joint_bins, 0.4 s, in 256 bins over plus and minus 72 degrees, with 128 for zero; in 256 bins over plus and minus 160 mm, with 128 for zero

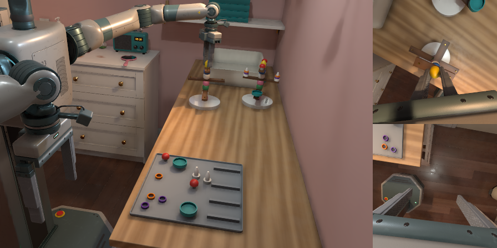R joints 101 86 -81 140 -74 102 -124, 343 -409 227, 0 0 -100, 0 -100 0, 128. L joints 109 70 -102 71 -86 98 -140, 574 662 226, 0 0 -100, 63 -77 0, 28. Torso joints 633. Base. Camera 685 -894 698, -11 88 -47, 99 16 5

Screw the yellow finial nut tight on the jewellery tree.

128 128 128 128 128 128 128 255 128 128 128 128 128 128 118 77 128 128 128 128
